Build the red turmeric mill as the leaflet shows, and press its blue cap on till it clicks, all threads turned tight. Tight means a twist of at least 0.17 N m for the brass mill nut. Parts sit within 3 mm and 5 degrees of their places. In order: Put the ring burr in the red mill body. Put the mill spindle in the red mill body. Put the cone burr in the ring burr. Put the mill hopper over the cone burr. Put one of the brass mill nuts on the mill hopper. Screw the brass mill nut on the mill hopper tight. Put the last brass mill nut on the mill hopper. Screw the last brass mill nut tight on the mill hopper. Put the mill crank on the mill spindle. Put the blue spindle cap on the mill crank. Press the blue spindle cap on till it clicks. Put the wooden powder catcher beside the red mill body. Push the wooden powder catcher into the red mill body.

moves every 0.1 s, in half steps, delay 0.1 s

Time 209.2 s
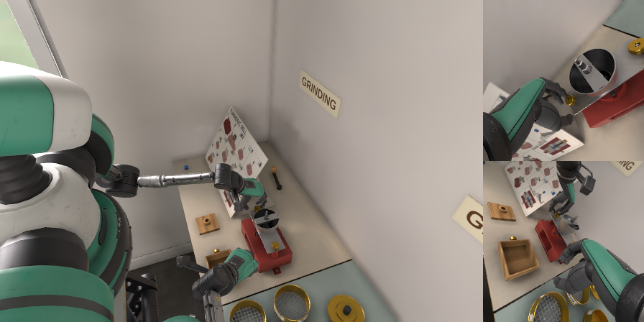C539 R495691357509599514551483584035t515522624i523572625m507572625r490541566l479539560e492630246 L507695422495599515405500468032t513474625i524423627m506432625r490459566l479461559e402657416

L509500454475502494500t502501500i500512498
L534500474481502495500i499511498
L561502503494500499500i500504499m501510497
L544500526509500503500i500499500m501506498
L509500533519500505500i500497501m500501500
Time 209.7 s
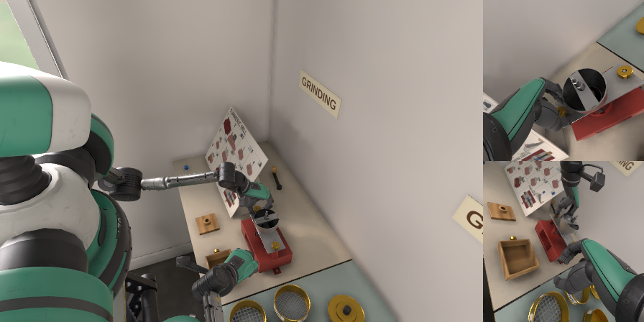C539 R495691356509598515551483584035t515522624i523572625m507572625r490541566l479539560e492630245 L514696416498600501405499468027t514475624i524435625m506431625r490459566l479461559e408658414

L490500540526500508500i500497501
L490500542526500508500m500499501
L478502528515500504500t491498500
L467502507500500498500t486492499
L478500489481500493500t488488498
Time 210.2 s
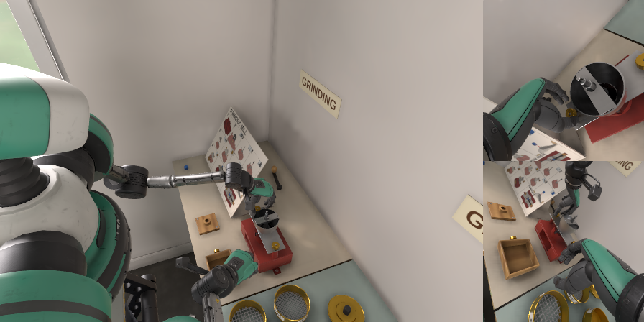C539 R495691356509598515551482584035t515522624i523572625m507572625r490541566l479539560e492630245 L512696423493598517405499468034t518480625i524432626m507432626r490459566l479461559e407657416

L495500481468500491500t497496499
L502498486474500492500t501500500
hold
L500498498t502501501
Lt501501500
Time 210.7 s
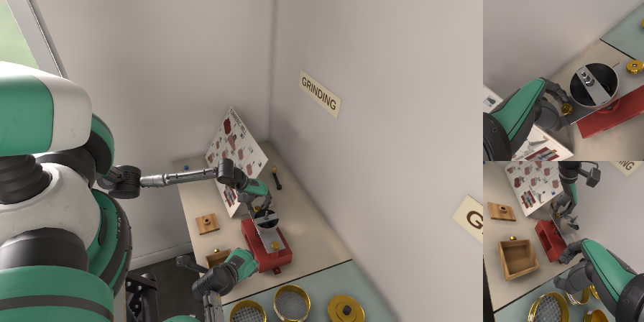C539 R495691356509598515551483584035t515522624i523572625m507572625r490541566l479539560e492630245 L511696420499600501405499468028t514474624i524432626m507432626r490459566l479461559e404657416

hold
hold
hold
L500500498
hold
